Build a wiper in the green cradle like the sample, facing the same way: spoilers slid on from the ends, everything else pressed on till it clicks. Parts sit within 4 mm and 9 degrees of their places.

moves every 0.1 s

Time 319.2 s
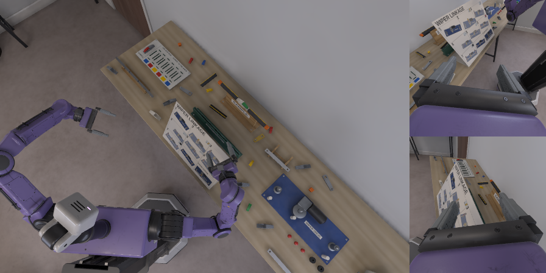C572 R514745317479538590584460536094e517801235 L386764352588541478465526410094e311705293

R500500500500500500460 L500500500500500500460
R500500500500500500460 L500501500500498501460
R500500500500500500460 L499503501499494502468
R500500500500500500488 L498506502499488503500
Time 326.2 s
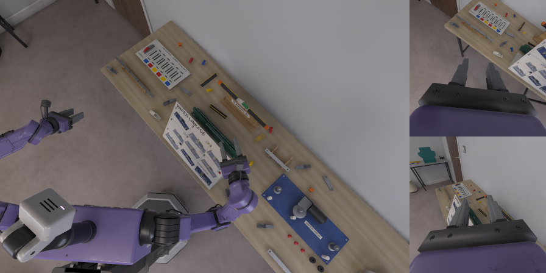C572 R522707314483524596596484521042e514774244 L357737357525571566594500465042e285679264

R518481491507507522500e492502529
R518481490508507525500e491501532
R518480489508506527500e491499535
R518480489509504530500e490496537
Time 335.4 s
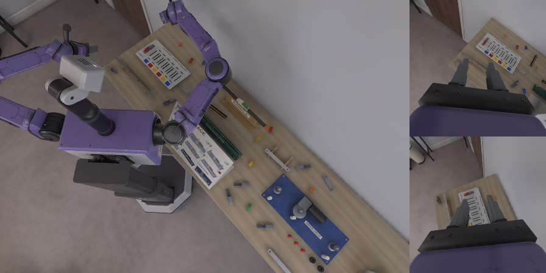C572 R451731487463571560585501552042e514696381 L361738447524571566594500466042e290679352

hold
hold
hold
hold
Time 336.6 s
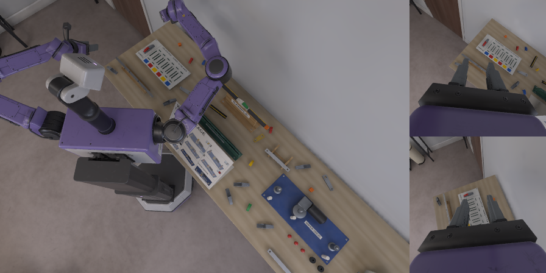C572 R451731488463571560585500552042e514696383 L361737448524571566594500466042e290679354

R493508497
R485516494500499500500
R474529489500498500500
R465538487501497500500
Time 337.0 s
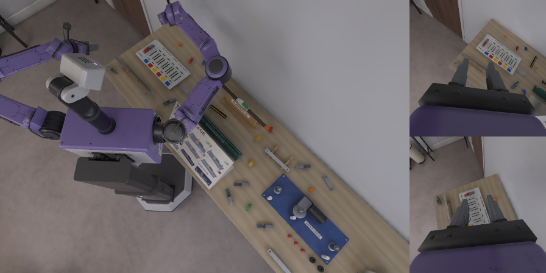C572 R447735487462571560585500553042e513696383 L361737448524571566594500466042e290679354

R460545484501497500500
R458547483501496500500
R458547483
R457547483500496501500
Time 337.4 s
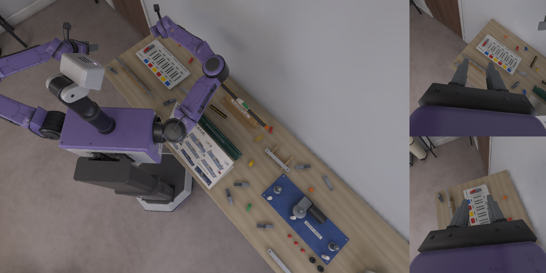C572 R433751481460570559583500556042e511699387 L361737448524571566594500466042e290679354

R457548483500497501500
R457548482500496501500
R458548483501496500500
R458547483501496500500
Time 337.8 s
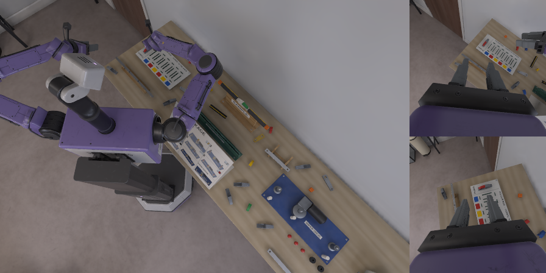C572 R419767475457570558580500560042e504704392 L361737448524571566594500466042e290679354

R458548483501497500500
R458548483501497501500
R458548483500497501500
R459548483500497501500
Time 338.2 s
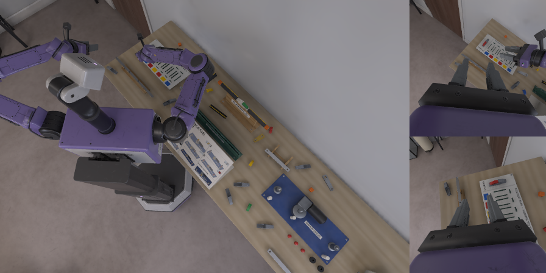C572 R405783470455569556578500563042e495712398 L361737448524571566594500466042e290679354

R459548483501497501500
R460548483501496500500
R462546484
R466543486501497500500
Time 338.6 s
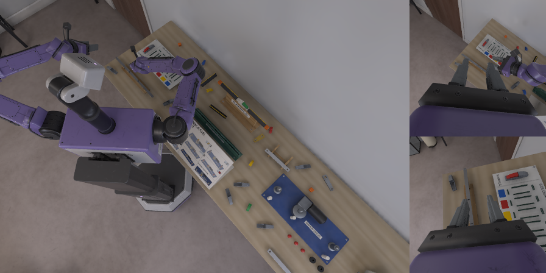C572 R391799464452569555575500566042e485724401 L361737448524571566594500466042e290679354

R473538489
R481531492
R490519495
hold
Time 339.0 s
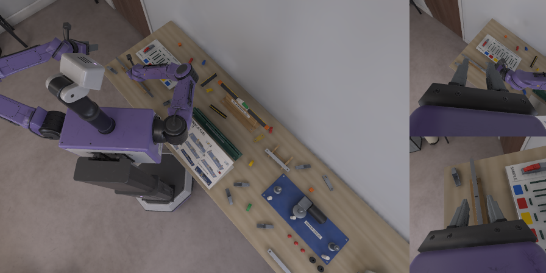C572 R384810461451568554574500567042e478734401 L361737448524571566594500466042e290679354

R499502499
hold
hold
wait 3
R499511498
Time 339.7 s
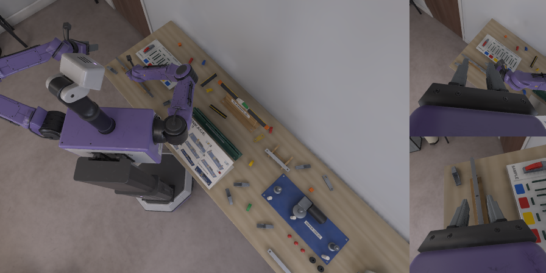C572 R383811461451568555574500567042e478734401 L361737448524571566594500466042e290679354

R499522497500499501500
R498529497
R499526499
R500519500500500500500
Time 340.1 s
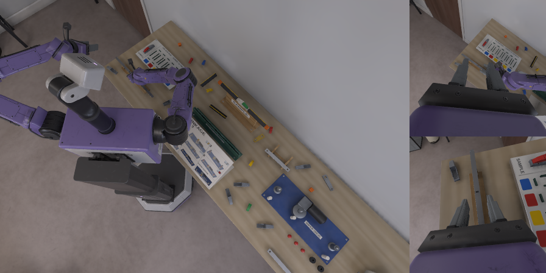C572 R383819460450568554574500567042e477740400 L361737448524571566594500466042e290679354

R501512500
R500506499
hold
hold
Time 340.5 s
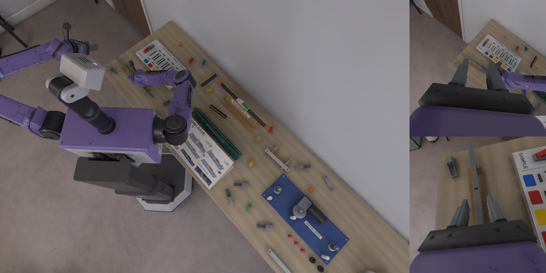C572 R383822460451568554574500567042e476742399 L361737448524571566594500466042e290679354

hold
R500500500500500500460
R500500500500500500460
R500500500500500500469
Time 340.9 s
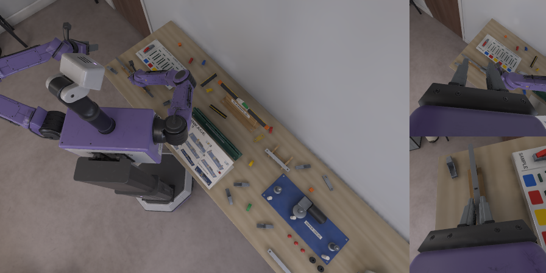C572 R383822460451568554574500567014e476742399 L361737448524571566594500466042e290679354

hold
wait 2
R500488500
R501476500500502500500
R504460503500509500500
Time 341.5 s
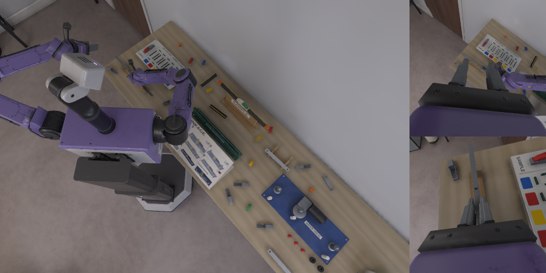C572 R383818460451568555575500566014e477740400 L361737448524571566594500466042e290679354

R508452505500516500500 L501501499500501500500
R514447508500521500500 L505505495500504500500e495509503
R520447510500524500500 L511511491500508500500e490518506
R526449510500525500500 L518519485499514500500e485528509
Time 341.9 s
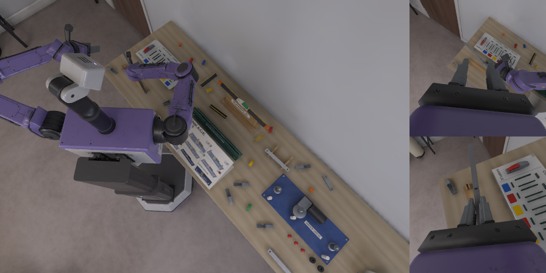C572 R388800463466568565588500547014e479731402 L363739447528571565592500461042e289681354

R531451511500525500500 L525526481499519500500e484534512
R537454510500525500500 L528531477499522500500e486536513
R541456509500525500500 L530533475499523501500e489535514
R545460507500525500500 L530532475500524501500e494525513
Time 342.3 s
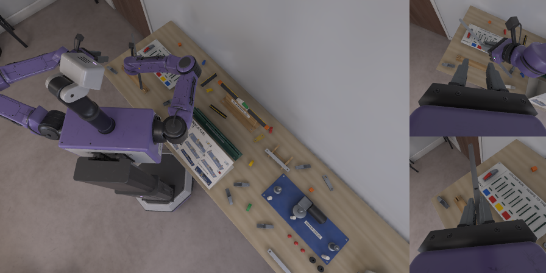C572 R400785466485568572598501520014e483720402 L372750439542572555579500439042e284692359

R547463505500525500500 L530532475500524500500
R551466503500525500500 L530532474499524500500
R553469501500525500500 L529533474499523500500
R555472499500525500500 L529532474499523501500
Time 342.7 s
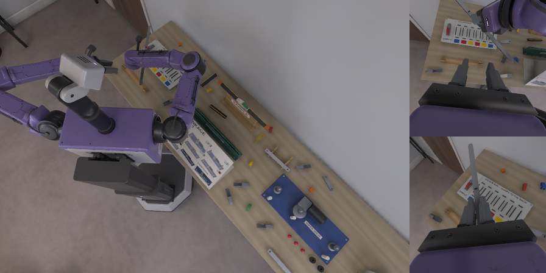C572 R417774467505568573600501492014e488711400 L382761431555573541560500420042e284696364

R556476496500525500500 L529533474499523501500
R557479493500525499500 L529533474499524501500
R558481490500525499500 L528533474499524500500
R559485486500526499500 L528532474500524500500
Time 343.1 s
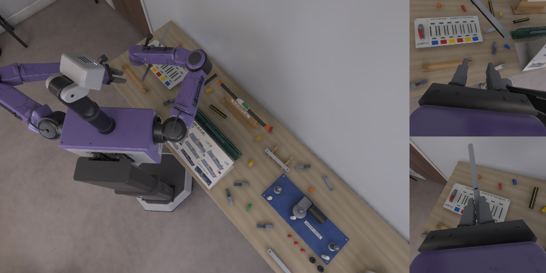C572 R435767465526568569593501464014e494704397 L392772422563574524536500407042e289696373

R559487483500526500500 L527532473500524500500
R558491479500526500500 L527533473500524501500
R557493476500525500500 L527533473500523501500
R556496473500525500500 L526533474500523501500
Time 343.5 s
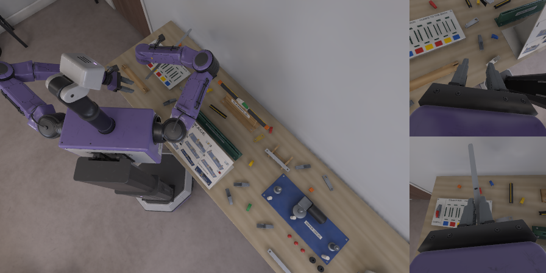C572 R455764458544568559579501439014e501699393 L401783414566575506509500400042e295701383

R554499470499525500500 L526533474500523501500
R552502467499525500500 L525533474500524501500
R550504464499525499500 L525533474500524501500
R549506462500526499500 L525533474500524500500
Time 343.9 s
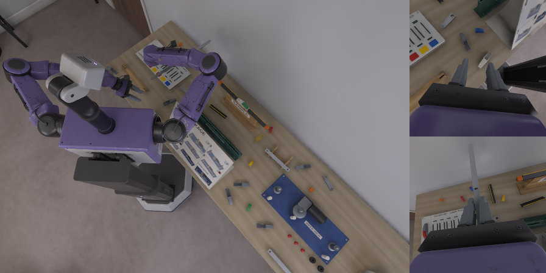C572 R472764447559568544559501419014e508697387 L410794405564576488481500402042e303710393

R547507460500526499500 L525533474500523500500
R544509457500526500500 L524533475500523501500
R542511455499525500500 L523533476501523501500
R539512454499525500500 L521533477501523501500
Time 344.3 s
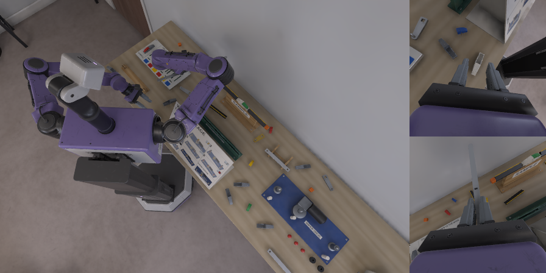C572 R487767433569568525533501406014e515697382 L418806397558576471455500411042e314720401

R537514453499525500500 L519532479501521500500
R535515451500525499500 L516529483500515500500
R533516450500525499500 L513525487500509500500
R530517449500525499500 L508516492
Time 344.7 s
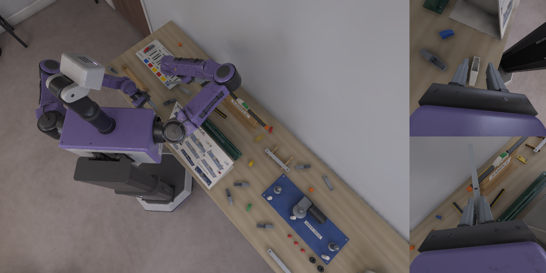C572 R499772418573568505506501400014e522698376 L424815391552576461440500420042e324728404

R528518449500525500500 L504508495
R526519448499526500500
R524519447499526500500
R521520446499525500500
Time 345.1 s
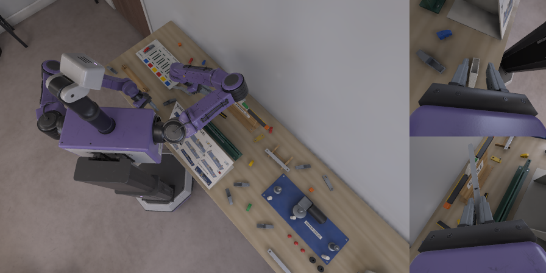C572 R507778400571568483476501403014e530703368 L424817391552576461440500420042e325730405

R520520446500525500500
R518521446500525500500
R516522446500525500500
R514523446499524500500
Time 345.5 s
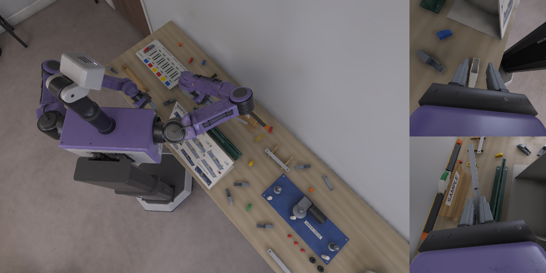C572 R514786382563569464449501414014e537710357 L424817391552576461440500420042e325730405

R512523447499524500500 L500500500500501500500
R510522449499523500500
R508522453500521499500
R506521460500515499500
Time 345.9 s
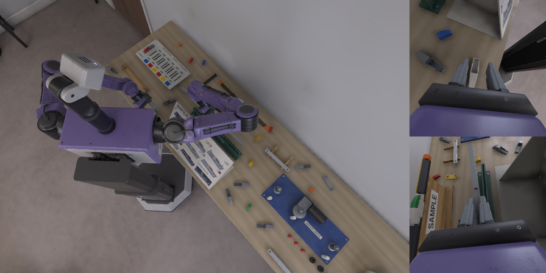C572 R518793366552568448429501430014e542719342 L424817391551576461440500420042e325730405

R505519469500509500500
R503512481
R501506491500502500500
hold
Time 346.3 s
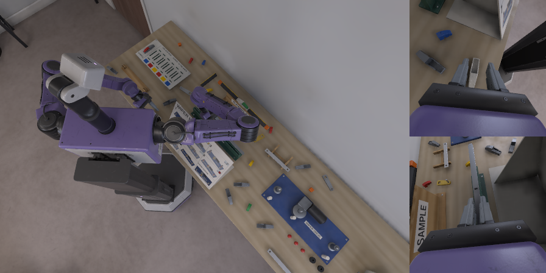C572 R519797359549568445425501434014e543724333 L424817391551576461440500420042e325730405

hold
hold
hold
L500506501500502500500
L501511503500504500500
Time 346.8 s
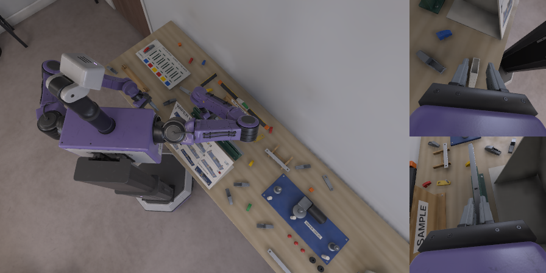C572 R519798359549568445425501434014e543724333 L424817391551576461439500421042e326730405

L501516503
L501517502e508508501
L500521500e509509501
L500523500e508512500
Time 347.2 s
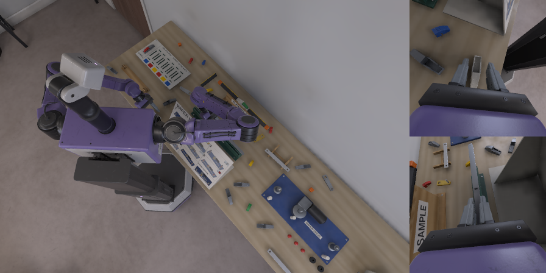C572 R519798359549568445425501434014e543725333 L425823391550576459437500423042e328734405

L500518500e505511499
L500510500501500500500e502507499
hold
hold
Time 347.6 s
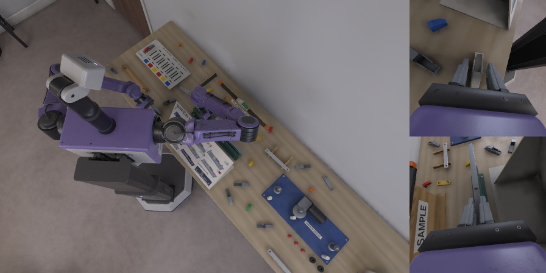C572 R519797359549568445425501434014e543725333 L425827391550577459437500423042e329737405

hold
hold
L500502500
L500504500
L500506500
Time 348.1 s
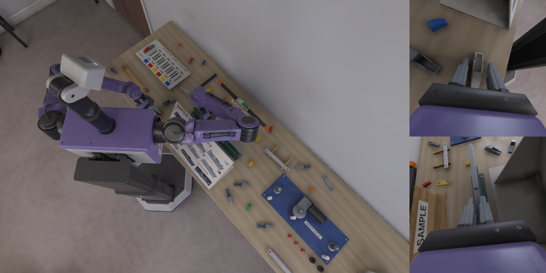C572 R519798359549568445425501434014e543725333 L425828391550577460437500423042e330737405

L500507500
L500500500
hold
hold
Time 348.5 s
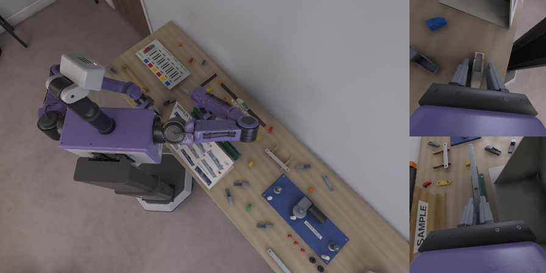C572 R519798359549568445425501434014e543725333 L425828391550577459437500423042e330737405

hold
hold
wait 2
L500499500
L500498500499500500500
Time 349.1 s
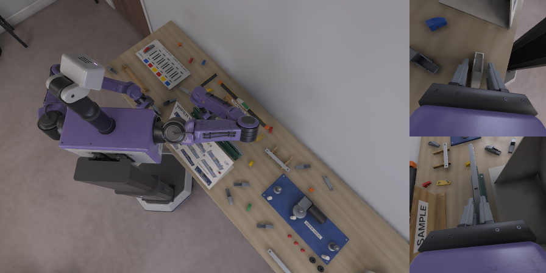C572 R519798359549568445425501434014e543725333 L425828391550577460437500423042e330737405

hold
L499498500
L499499500
hold
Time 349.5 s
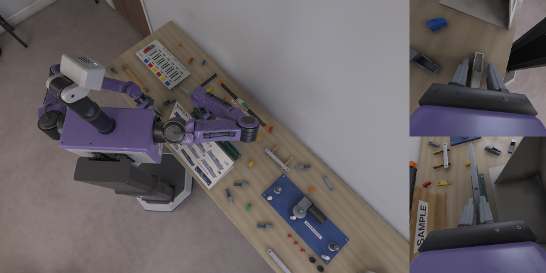C572 R519797359549568445425501434014e543725333 L425828391550576459437500423042e329737405

hold
L500500500500500500460
L500500500500500500460
L500500500500500500472
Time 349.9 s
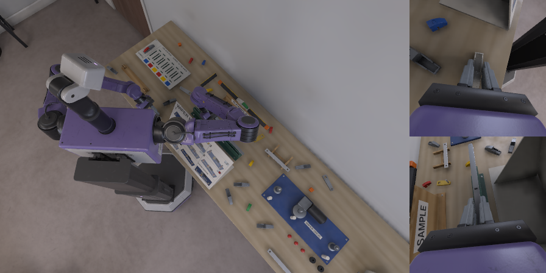C572 R519798359549568445425501434014e543725333 L425828392550576459437500423022e329737405

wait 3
R496514506501499501500
R491528511502499502500
R490534512503499503500
R491530508503500504500
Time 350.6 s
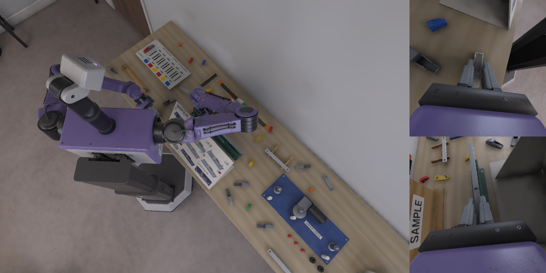C572 R517804362549569447426501433014e542720344 L425828391550576459437500423022e329737405

R495521504
R498513500
hold
R499503500
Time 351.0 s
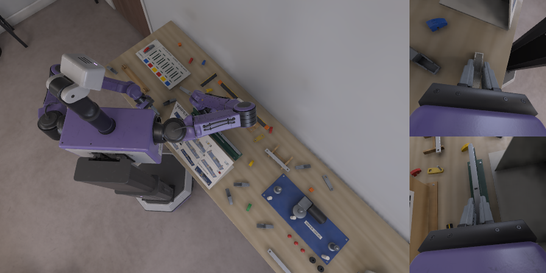C572 R516810362547571448426500433014e541720347 L425828391550576459437500423022e329737405

R499501500
R499501499
R499501498501500500500
hold
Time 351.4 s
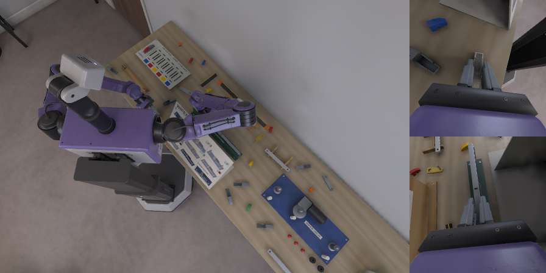C572 R516810362547572448426500433014e541721347 L425828392550576459437500423022e329737405

R500501498
R502501498
R503501497
R504501497
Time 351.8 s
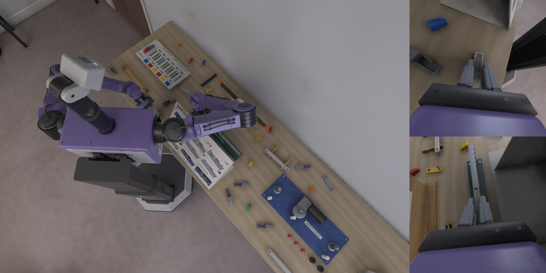C572 R516811362547572448426501433014e541721346 L425828392550576459437500423022e329737405

R502502498499500499500
R501504499498500499500
R500505499497500498500
R500505499
